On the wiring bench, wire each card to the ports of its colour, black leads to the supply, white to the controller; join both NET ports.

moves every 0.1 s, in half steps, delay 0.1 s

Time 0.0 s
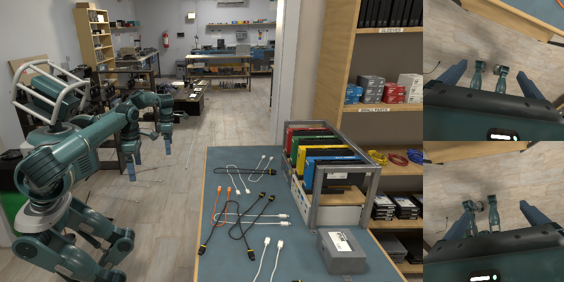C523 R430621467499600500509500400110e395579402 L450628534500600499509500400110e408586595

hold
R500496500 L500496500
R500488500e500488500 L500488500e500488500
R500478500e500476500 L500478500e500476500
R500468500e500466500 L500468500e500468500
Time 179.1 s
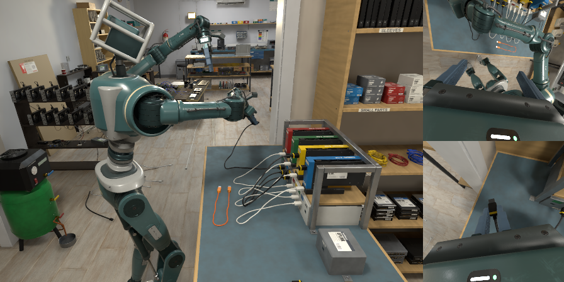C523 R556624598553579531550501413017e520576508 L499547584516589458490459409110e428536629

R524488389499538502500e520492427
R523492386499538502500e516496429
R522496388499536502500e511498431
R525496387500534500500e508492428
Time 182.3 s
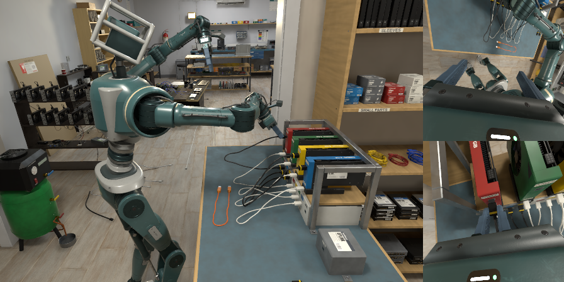C523 R579623546561579498498499400017e525574474 L499547584516589458490459409110e428536629

R514500499e500494503
R520500498e500498503
R521500500e500500503
R527500499
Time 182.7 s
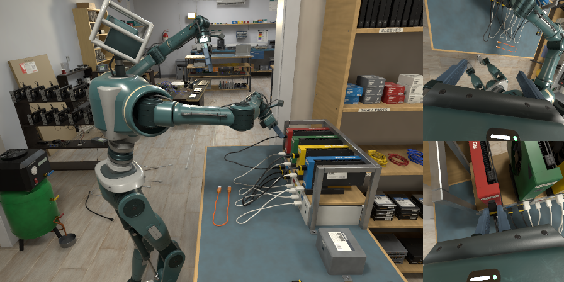C523 R579623546560580498498499400017e525573475 L498547584516589458490460409110e428536629

hold
R524500499
R524500499
hold
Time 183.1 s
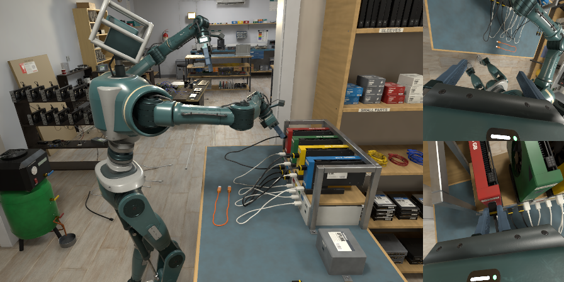C523 R580623546560580498498499400017e525573475 L498547584516589458490460409110e428536629

hold
hold
hold
R507500501
R498500499
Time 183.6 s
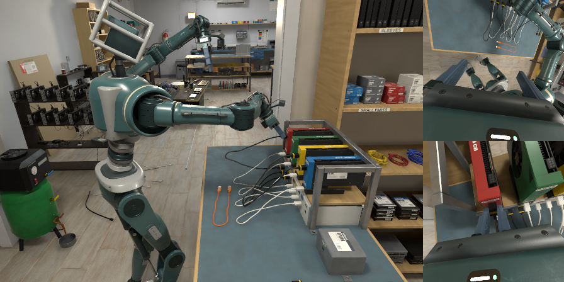C523 R581623546560580498498499400017e525573475 L498547584516589458490460409110e428536629

R497500500
hold
hold
R497498500500502500500
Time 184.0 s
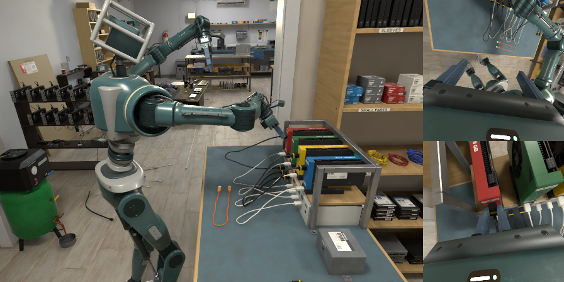C523 R581623546561579499498499400017e525573475 L499547584516589458490459409110e428536629

hold
hold
R497500500500500500510
hold
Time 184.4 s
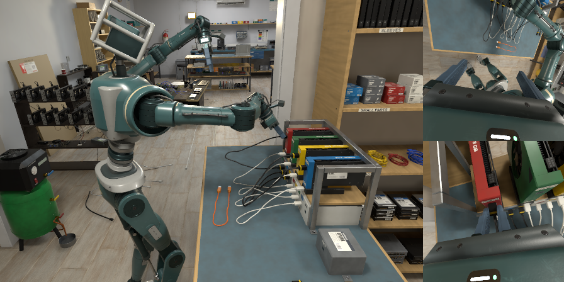C523 R581623546561579498498499400018e525573475 L499547584516590458490459409110e428536629

hold
hold
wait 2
R490488499
R475476495500502500500
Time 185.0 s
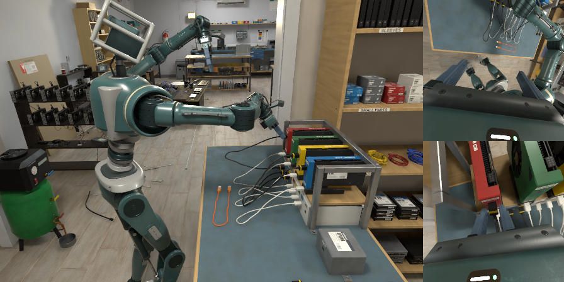C523 R580623546561579498498499400027e525574475 L499547584516589458490459409110e428536629

R452464470500514506500
R436458440502528513500e497478458
R440468413504538517500e494478448
R455486399504544520500
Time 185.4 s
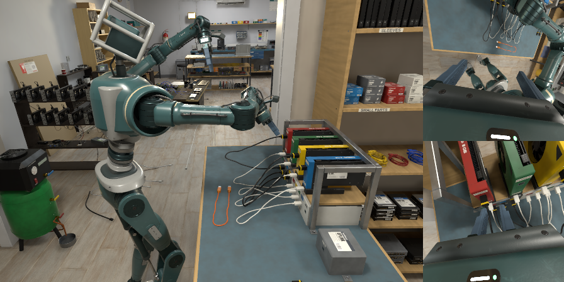C523 R571615539557581493487500401027e525570469 L499547584516589458490459409110e428536629

R464496394506546521500
R467498393509548521500
R469498395510550519500
R468500399510550519500
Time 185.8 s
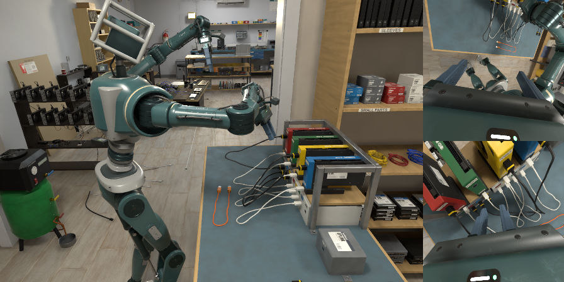C523 R562613516540589480454501411027e521569454 L499547584516589458490459409110e428536629

R468502402511550518500
R471500404512552513500
R472500406514552512500
R474500407515552510500
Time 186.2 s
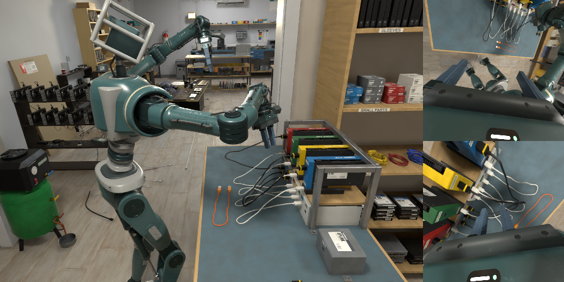C523 R556613497523595477427500431027e514570439 L499547584516589458490459409110e428536629

R481500408515552507500
R487502407513552506500
R492504407513552506500
R498506409513552503500
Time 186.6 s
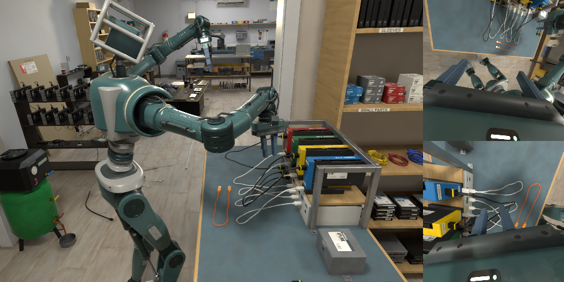C523 R551613476508598481406501466027e502569424 L499547584516589458490459409110e428536629

R504506409512554502500
R510506408510554501500
R513506411507554498500
R512508408505554497500
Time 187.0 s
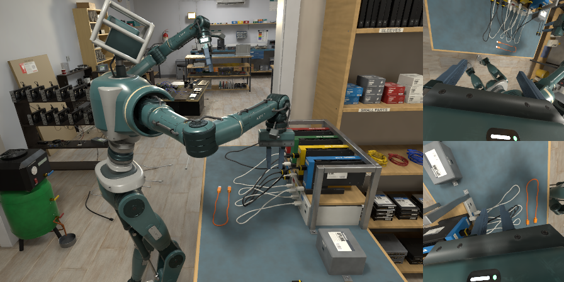C523 R551614453499600491401500512027e491568415 L499547584516589458490459409110e428536629

R512508408505554497500e471502481
R514508407504554498500e480506486
R515508408503554500500
R516510406501554498500
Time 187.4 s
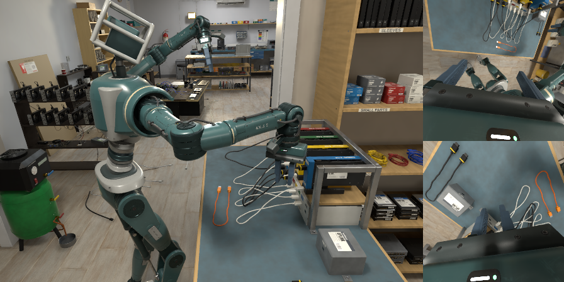C523 R554616433498600496415500552027e485568411 L499547584516589458490459409110e428536629

R514516407498554499500
R513528411498552499500
R512552421499552502500
R509574434499552502500
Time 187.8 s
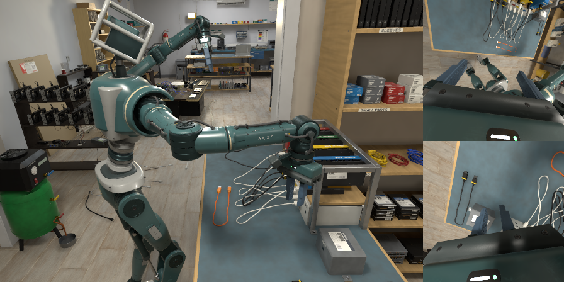C523 R557620412497600497443500582027e484567411 L499547584516589458490459409110e428536629

R505592454499548502500
R502602470499546502500
R501608480499544502500
R500608482500540503500
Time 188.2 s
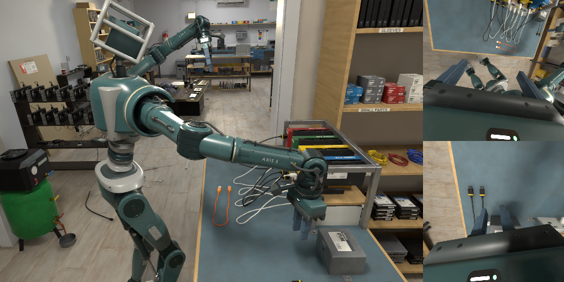C523 R558639401494600499478500598027e489569414 L499547584516589458490459409110e428536629

R499588486499528502500
R499562489499516502500
R500534494
R501514498
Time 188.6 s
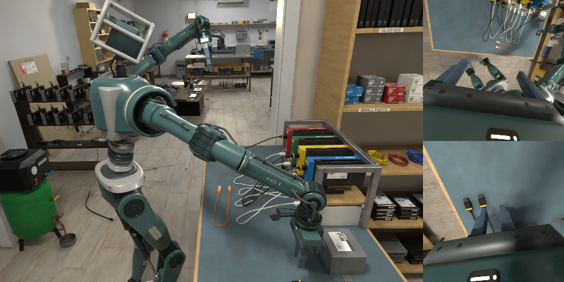C523 R558659397492600500501500600027e498574420 L499547584516589458490459409110e428536629

hold
hold
hold
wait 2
B498498500
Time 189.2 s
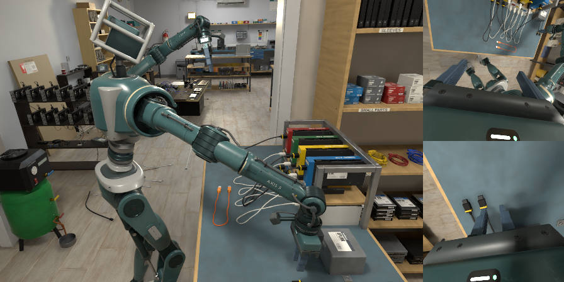C523 R558661397492600500502501600027e499575421 L499547584516589458490459409110e428536629

B494491500
B489483500
B484477500
B482474500
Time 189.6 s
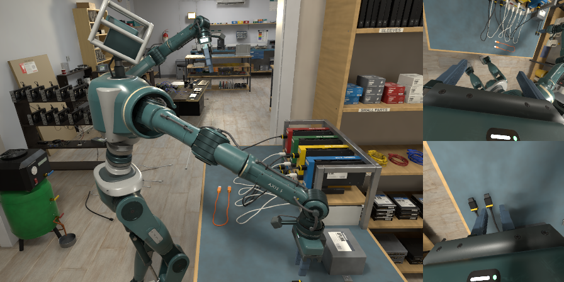C523 R558660393492600499501501600027e499575416 L499547580516589458490459409110e428536624

R498500499 B483475500
B487481500
B493489500
hold
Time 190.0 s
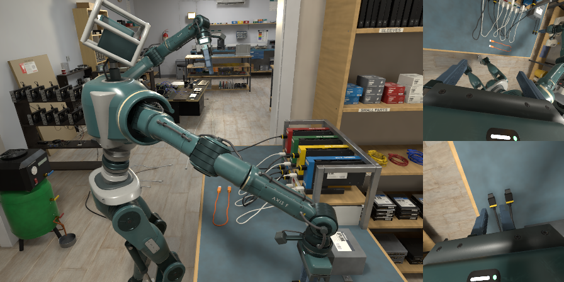C523 R558661379492600500502500600027e498575403 L498547565516590459490460409110e428536611

hold
hold
hold
hold
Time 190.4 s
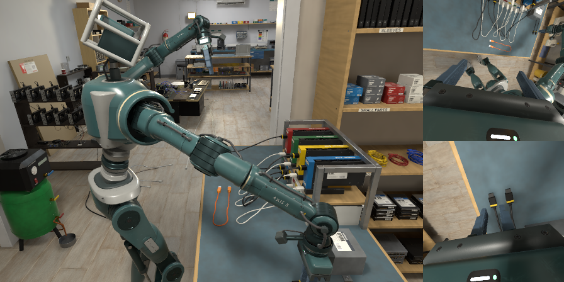C523 R558661379492600500501501600027e499575403 L499547566516589458490459409110e428536611

hold
hold
R496516499500494500500
R491534498500490500500
R494548498500488500500
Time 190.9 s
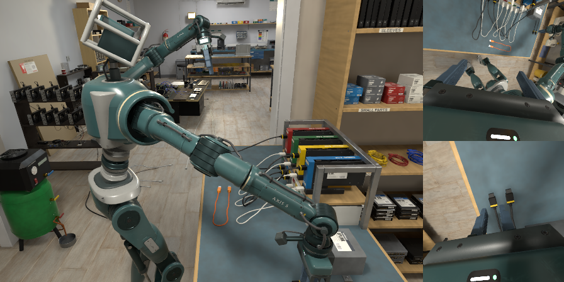C523 R558661379492600500501500600027e499575403 L499547566516589458490459409110e428536611

R497552500500488503500
R498538499
R500518500500498500500
R500506500
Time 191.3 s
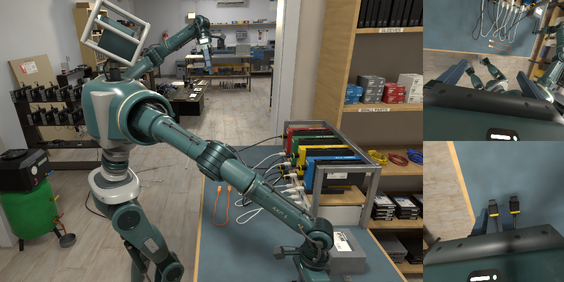C523 R557672378490600499492500600027e502581407 L499547566516589458490459409110e428536611

hold
hold
R500500500500500500473
hold
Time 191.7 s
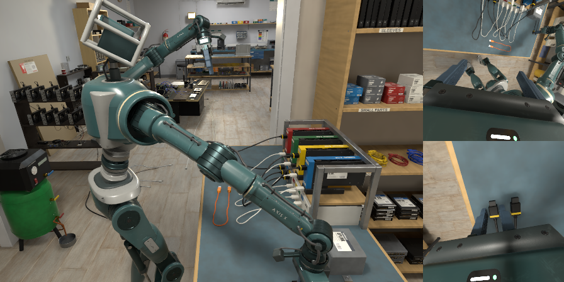C523 R557673378491600499492500600027e503582407 L499547566516589458490459409110e428536611

hold
hold
hold
hold
R498482499500498500500
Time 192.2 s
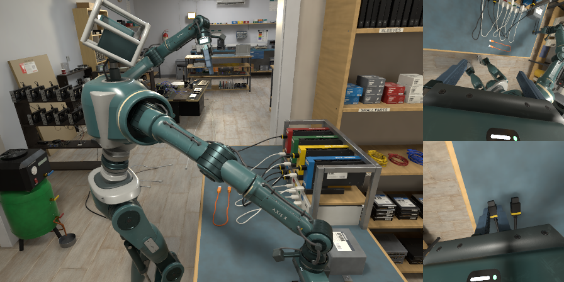C523 R557673378491600499492500600017e503581407 L499547566516589458490459409110e428536611

R496460499500494500500
R490426502500486500500
R485396503500480500500
R481382507500474500500
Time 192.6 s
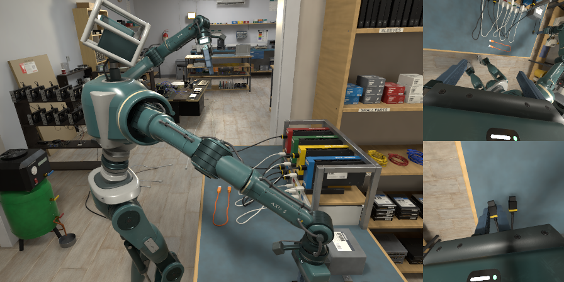C523 R556664379491600498486500599017e498574402 L499547566516590458490459409110e428536611

R478384513502466501500
R476392519500458503500
R475402526500452503500
R474410533500448503500e456490481
